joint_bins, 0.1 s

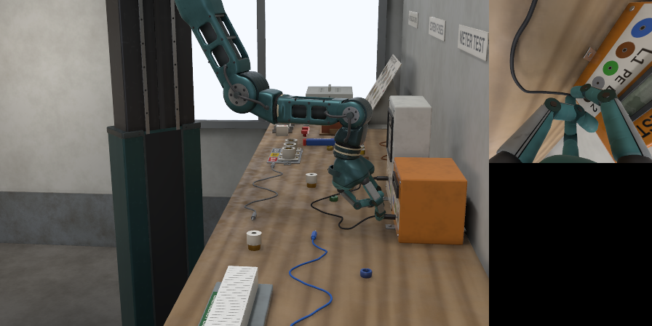R joints -32 22 68 -3 -100 -17, 474 261 903, 33 37 -87, 58 64 50, 16, tips 0 30 105, 8 5 149, -9 5 149. Torso joints 843. Base. Camera 1476 -755 1398, -81 53 -25, 55 83 -2

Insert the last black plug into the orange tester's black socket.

127 132 120 128 132 129 32 128 128 128 128 128 128 128 128 128 128 128 128 128
